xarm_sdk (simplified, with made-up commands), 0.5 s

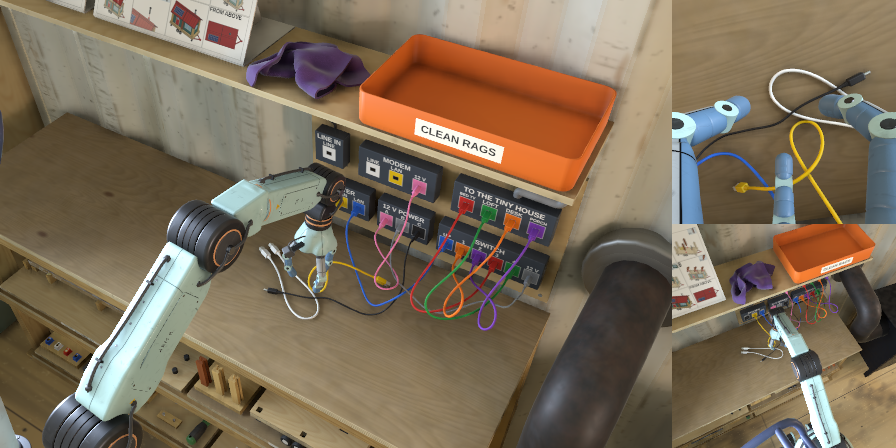R 569 -38 119, -19 3 -98, 64 76 -10, 68, tips 0 -41 146, 37 21 147, -36 21 147. Base. Camera -287 -632 1298, 61 38 -70, 52 -85 0
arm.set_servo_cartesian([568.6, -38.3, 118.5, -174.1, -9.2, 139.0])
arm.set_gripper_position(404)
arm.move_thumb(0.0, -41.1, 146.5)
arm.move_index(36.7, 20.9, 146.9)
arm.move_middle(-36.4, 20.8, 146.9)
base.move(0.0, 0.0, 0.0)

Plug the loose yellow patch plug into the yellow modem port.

arm.set_servo_cartesian([597.2, -43.8, 126.3, -178.2, -4.9, 124.5])
arm.set_gripper_position(206)
arm.move_thumb(0.0, -26.9, 146.5)
arm.move_index(23.4, 13.7, 146.0)
arm.move_middle(-23.1, 13.6, 146.0)
